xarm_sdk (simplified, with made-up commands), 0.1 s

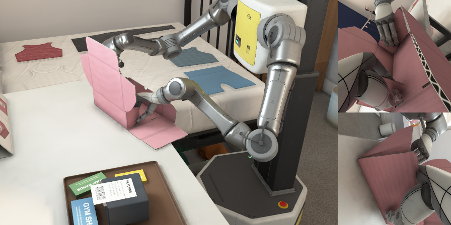R 696 -56 809, 56 39 -73, -47 88 10, 21, tips 16 34 134, 25 72 135, 6 69 135, -11 67 131. L 601 148 801, 46 5 -89, -57 78 -25, 0, tips 18 -48 132, 19 -60 136, 6 -60 136, -11 -61 131. Base. Camera 779 1400 1578, -20 -84 -51, -97 23 1
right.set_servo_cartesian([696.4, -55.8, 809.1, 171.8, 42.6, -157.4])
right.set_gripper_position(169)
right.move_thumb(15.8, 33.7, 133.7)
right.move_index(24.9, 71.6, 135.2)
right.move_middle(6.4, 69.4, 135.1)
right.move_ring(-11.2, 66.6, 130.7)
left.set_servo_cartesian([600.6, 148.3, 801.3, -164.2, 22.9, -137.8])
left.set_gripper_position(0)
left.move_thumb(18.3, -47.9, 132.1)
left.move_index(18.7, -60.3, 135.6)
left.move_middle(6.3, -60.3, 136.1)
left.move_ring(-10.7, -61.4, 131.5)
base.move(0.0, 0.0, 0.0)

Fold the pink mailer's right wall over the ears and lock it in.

right.set_servo_cartesian([694.2, -55.2, 797.4, 174.4, 43.4, -155.6])
right.set_gripper_position(46)
right.move_thumb(14.8, 43.7, 130.7)
right.move_index(24.7, 66.0, 134.1)
right.move_middle(6.3, 66.2, 134.1)
right.move_ring(-11.2, 64.8, 130.5)
left.set_servo_cartesian([600.9, 148.6, 801.7, -164.0, 23.0, -137.5])
left.move_thumb(26.3, -76.8, 116.2)
left.move_index(21.7, -44.3, 129.6)
left.move_middle(5.5, -49.3, 130.5)
left.move_ring(-10.7, -55.4, 129.5)
base.move(-0.1, 0.1, 0.0)
